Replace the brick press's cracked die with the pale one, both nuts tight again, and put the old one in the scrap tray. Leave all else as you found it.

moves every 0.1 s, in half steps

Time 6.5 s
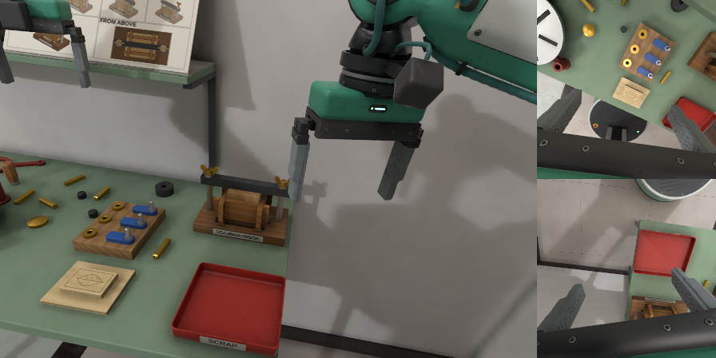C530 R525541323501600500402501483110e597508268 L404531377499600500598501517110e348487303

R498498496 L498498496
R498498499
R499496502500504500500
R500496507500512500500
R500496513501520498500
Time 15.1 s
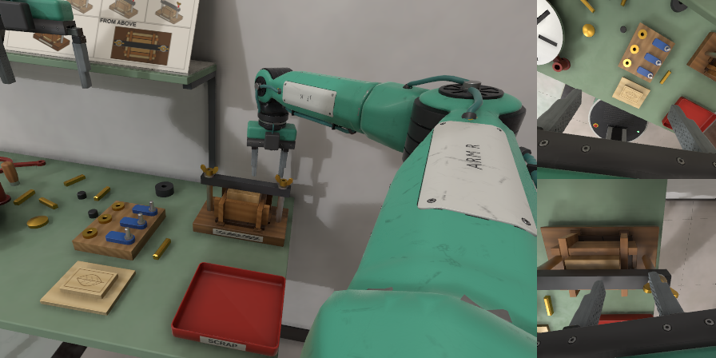C530 R503581402500600500600500506055e556518324 L404531378499600499598501517110e348487303

R498494439502496501500e535490476
R522496444500496500500e540496473
R540498470497496500500e532504477
R546498499497496500500e512502491
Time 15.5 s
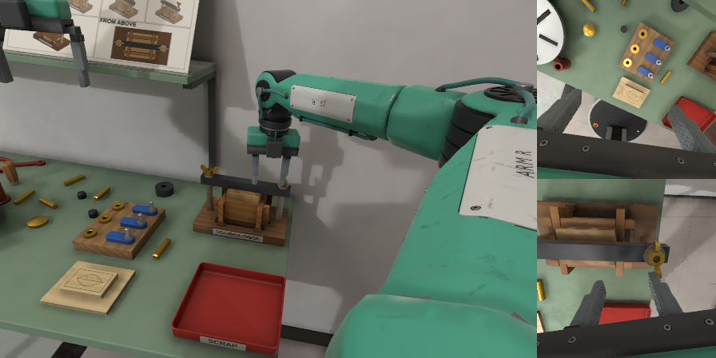C530 R506580393500600500600500509054e564517318 L404530377499600500598501517110e348487303

R536500529498496499500e490506507
R517498548500496500500e468504523
R490498550500496500500e451504536
R466496542501496498500
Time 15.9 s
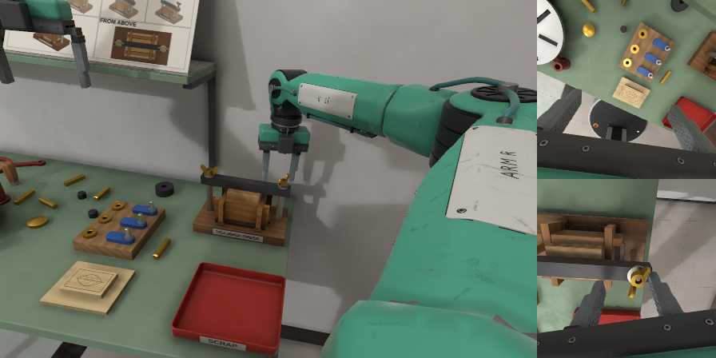C530 R510581401499600499599501512055e560518321 L404531377499600499598501517110e349487303

R454496515503494500500
R455496484503494500500
R469496455503494500500
R490496440500496500500
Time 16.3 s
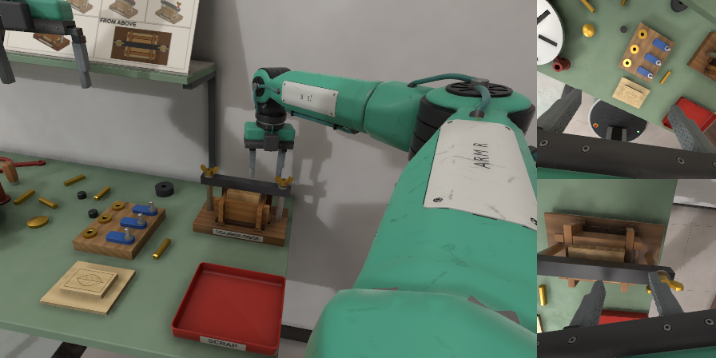C530 R502581400500600500599500516056e557517322 L404531378499600499598501517110e348487303

R517496443499496502500
R535496459500496500500
R544498491500496500500
R540498520498496499500
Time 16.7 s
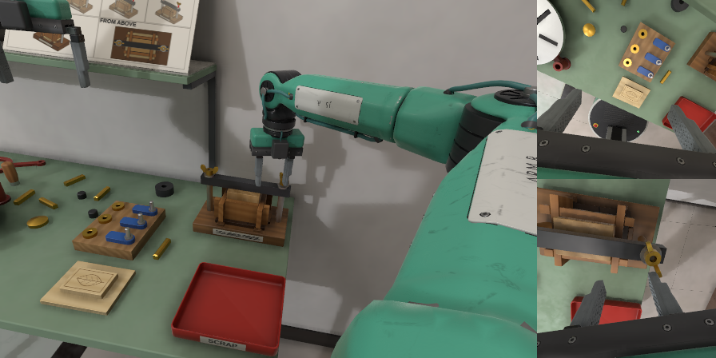C530 R508580392500600501598500520054e565518317 L404530377499600500598501517110e348487303

R521498543498496499500
R501498553500496500500
R493498537
hold
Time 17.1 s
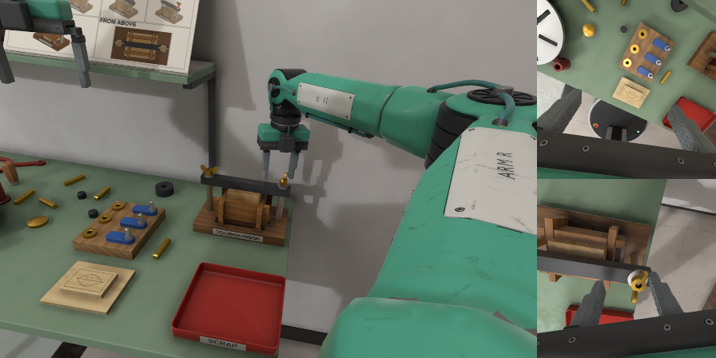C530 R510580401500600500598501522055e560518321 L404531378499600499598501517110e348487303

hold
hold
hold
R514504491
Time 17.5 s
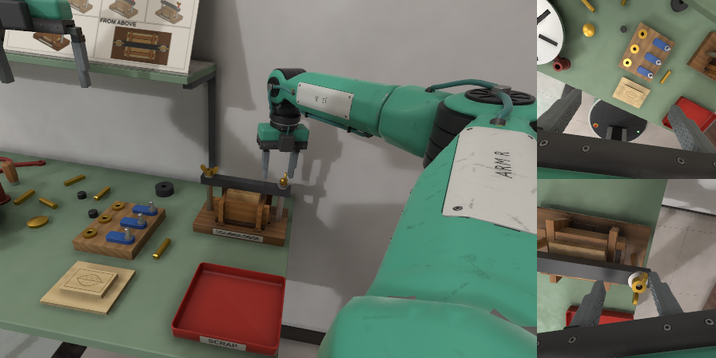C530 R510580401500600500598500522055e560518321 L404530377499600500598501517110e348487303

R528510483500500500489
R522512484
R509508492
hold
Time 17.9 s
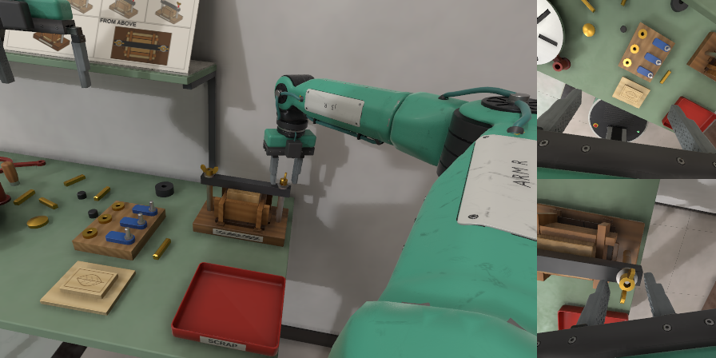C530 R514583399499600500597501522044e564520318 L404530377499600500598501517110e348487303

hold
R497498498500500500460
R498498496500500500460
R500498497500500500477
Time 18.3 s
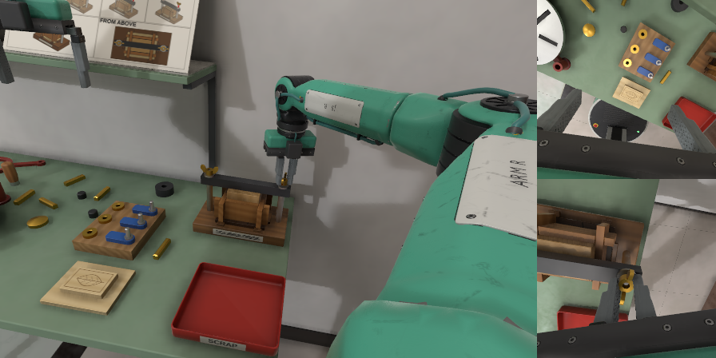C530 R514583399500600500598501522017e564520318 L404531377499600499598501517110e348487303

hold
R497498498501494498500
R497498498500460500500e491494506
R497498498500424500500
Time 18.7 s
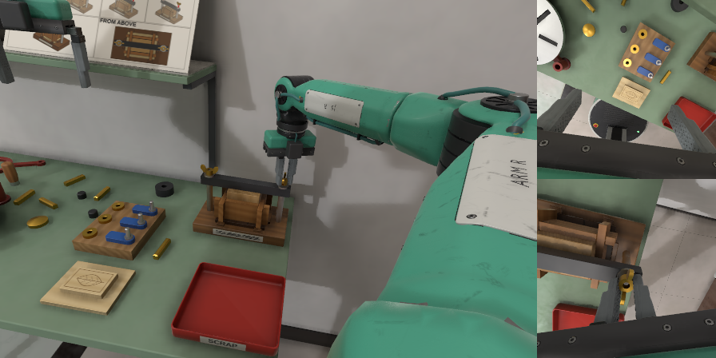C530 R514583399500600500594500534017e563519318 L404531377499600500598501517110e348487303

R497498498500408500500
R497498498500410500540
R495498496500442500540
R498496496500480500531
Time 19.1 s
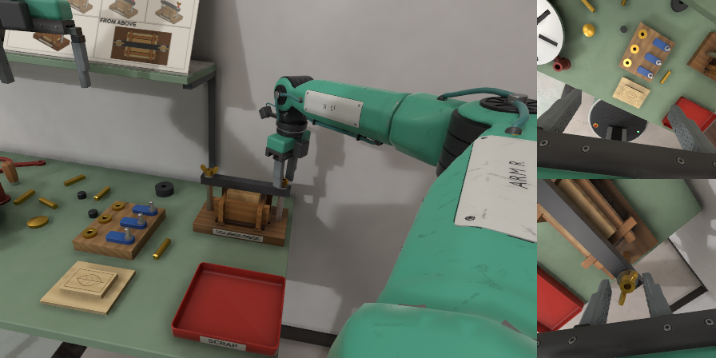C530 R514583399500600500560500580051e564520318 L404531377499600499598501517110e348487303

hold
R500496497500508500500
R500498497500544500500
R498498499500582500500
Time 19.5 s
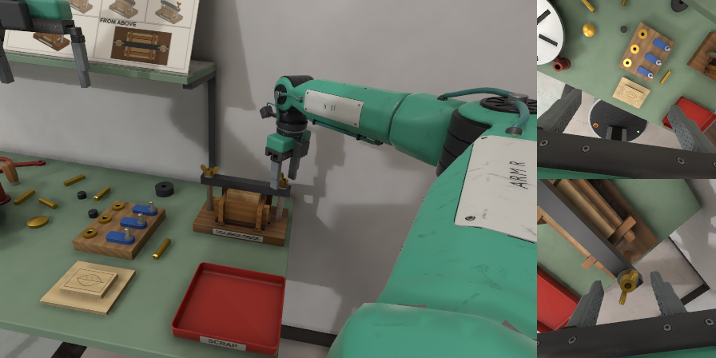C530 R514583399500600500570500572060e564520318 L404531377499600500598501517110e348487303

R498498499500602500500
R498498496500606500500e494496505
R498498496501606498500
R500496497501604498500
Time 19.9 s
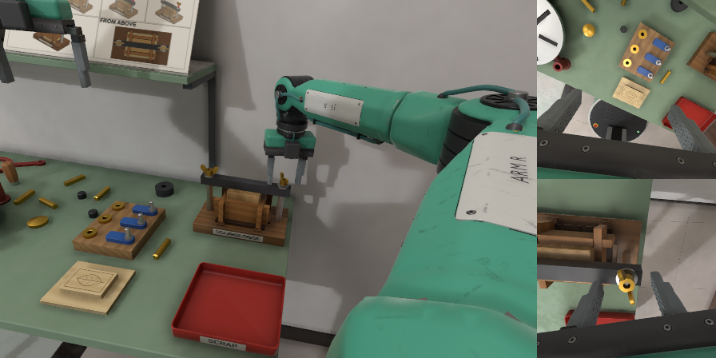C530 R514583399500600500600500503060e563519318 L404530377499600500598501517110e348487303

R500498497500604500500
R498496499500606500500e492496504
R497496498501606498500
R497496498501606498500
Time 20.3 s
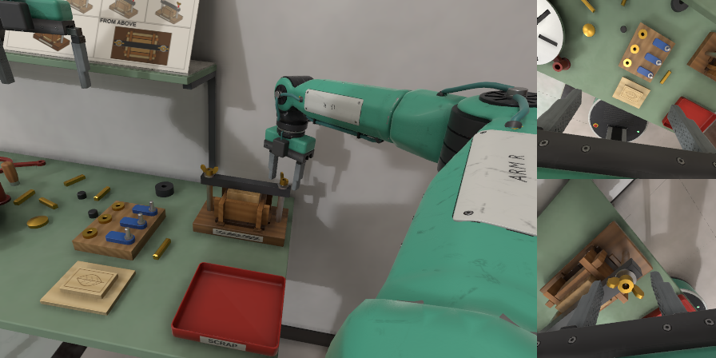C530 R514583399500600500573500432060e563518318 L404531377499600499598501517110e348487303

R498498496500606500500
R500498497500604500500e491492506
R500498497500604500500
R497496498501604498500
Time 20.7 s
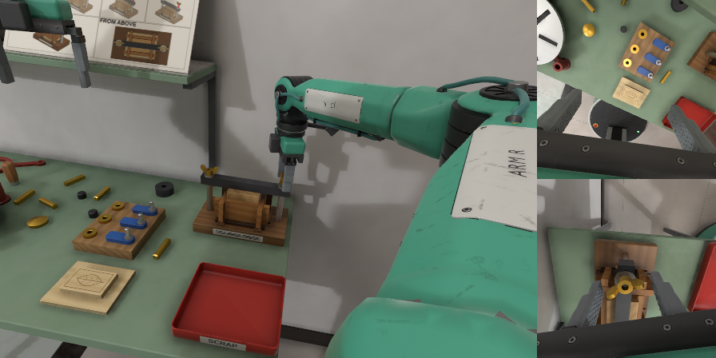C530 R514583399500600500504500400060e563517318 L404531377499600499598501517110e348487303

R497496498501606498500
R498496499500598500500
R500498497500562500500
hold
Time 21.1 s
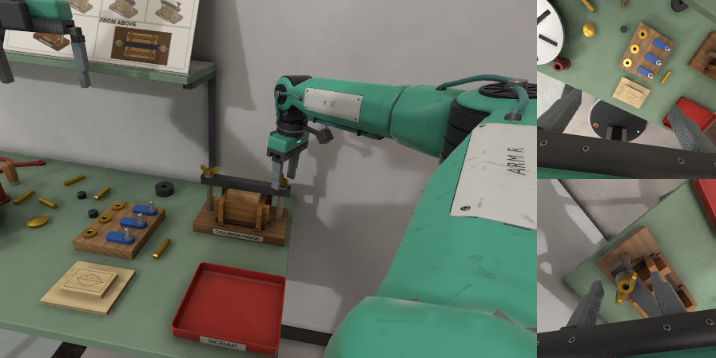C530 R514583399500600500442500419060e563516319 L404531377499600500598501517110e348487303

hold
R498496496500500500460
R498496496500500500460
R498498499500500500460
